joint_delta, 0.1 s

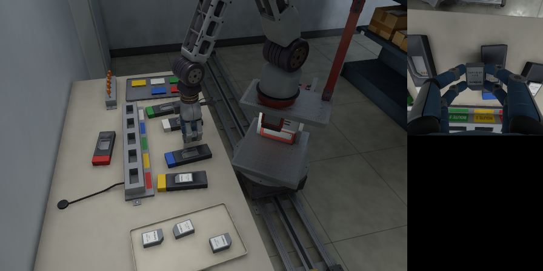R joints 31 25 128 0 27 -73, 652 -217 68, 0 1 -100, 74 67 0, 30, tips 18 -23 146, 18 23 146, -18 23 146, -18 -23 146. Torso joints 389. Base. Camera 1335 142 744, -68 -31 -66, -42 91 0

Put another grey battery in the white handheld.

R584484532490485425485t500518493i500474490m500474490r500526489 B500500500
